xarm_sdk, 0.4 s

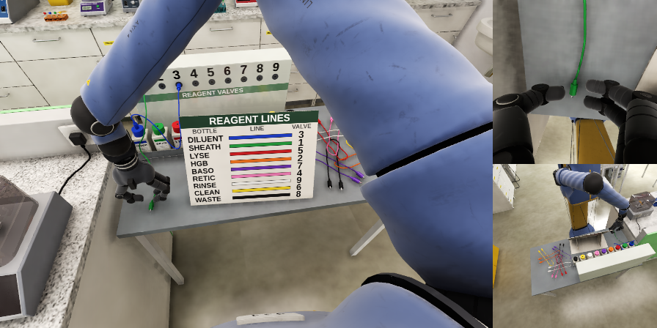R 609 188 839, -1 -1 -100, -4 -100 1, 30, tips 0 -27 159, 15 26 160, -15 26 161. Base. Camera 132 -20 1508, 62 -16 -77, -25 -97 0
arm.set_servo_cartesian([609.5, 187.8, 839.5, 179.6, 0.4, -2.5])
arm.set_gripper_position(168)
arm.move_thumb(0.0, -26.9, 158.7)
arm.move_index(15.2, 25.6, 159.8)
arm.move_middle(-15.2, 25.7, 160.6)
base.move(0.0, 0.0, 0.0)

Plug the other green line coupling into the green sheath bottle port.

arm.set_servo_cartesian([609.7, 187.5, 832.4, 179.7, 0.4, -2.6])
arm.move_thumb(0.0, -27.7, 158.7)
arm.move_index(15.2, 26.3, 159.6)
arm.move_middle(-15.2, 25.6, 160.7)
